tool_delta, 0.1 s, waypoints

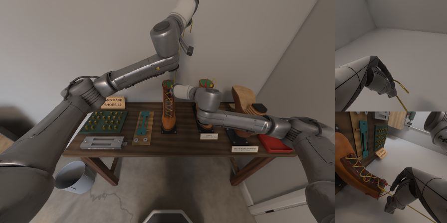R 68 326 546, 8 29 95, -100 -1 9, 6, tips 17 35 122, 19 69 124, 6 47 80, -11 43 72. L 89 23 608, 18 23 96, -43 89 -14, 0, tips 18 -43 124, 19 -59 125, 7 -48 67, -11 -46 60. Base. Head 0 42. Camera 610, 0 67 74, 100 0 0

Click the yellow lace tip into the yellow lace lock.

R496524497481502493501t500500501i500500500m500500499r500500500 L494475494500500499500t501490496i502510495m500500501r500501501 B500500500 E496499
